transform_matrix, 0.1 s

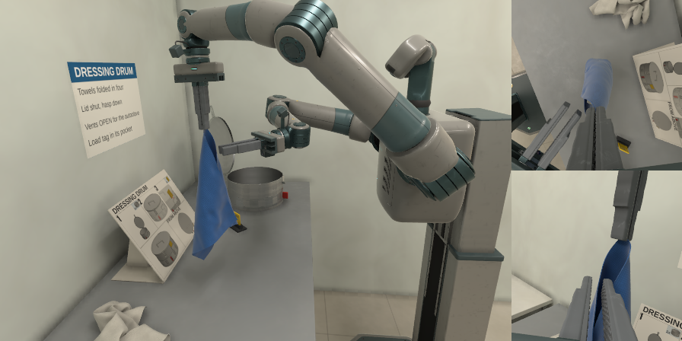R 604 101 447, 82 57 -4, 57 -82 0, 14. L 657 106 521, 0 0 -100, 98 -18 0, 1. Base. Camera 389 971 667, 14 -94 -31, -99 -13 -4
right matrix: 0.030 0.568 0.822 0.604 0.019 -0.823 0.568 0.101 0.999 -0.002 -0.036 0.447; gripper: 0.014
left matrix: 0.183 0.983 -0.004 0.657 0.983 -0.183 0.004 0.106 0.004 -0.005 -1.000 0.521; gripper: 0.001
base: 0.000 0.000 0.000

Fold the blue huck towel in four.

right matrix: 0.030 0.568 0.822 0.604 0.018 -0.823 0.568 0.102 0.999 -0.002 -0.035 0.447
left matrix: 0.183 0.983 -0.004 0.657 0.983 -0.183 0.005 0.106 0.004 -0.005 -1.000 0.521; gripper: 0.000
base: 0.000 0.000 -0.001
